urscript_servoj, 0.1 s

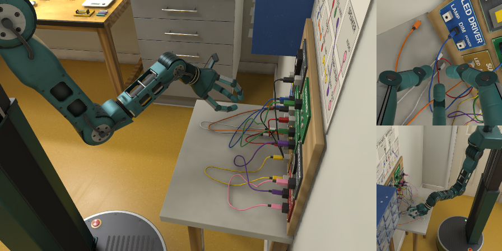R joints -39 9 102 -1 -64 92, 535 241 95, 83 -17 -53, 9 -90 43, 23, tips 0 -20 153, 17 10 152, -17 10 152. Torso joints 703. Camera 447 -539 746, -6 72 -69, 100 3 -6
servoj([-0.6773, 0.1584, 1.7809, -0.0144, -1.1167, 1.6105])
rq_move(215)
set_thumb([0.000, -0.020, 0.153])
set_index([0.017, 0.010, 0.152])
set_middle([-0.017, 0.010, 0.152])
set_torso([0.703])

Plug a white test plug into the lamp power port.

servoj([-0.6601, 0.1494, 1.7810, -0.0006, -1.1079, 1.5926])
rq_move(224)
set_thumb([0.000, -0.015, 0.153])
set_index([0.013, 0.008, 0.153])
set_middle([-0.013, 0.008, 0.153])
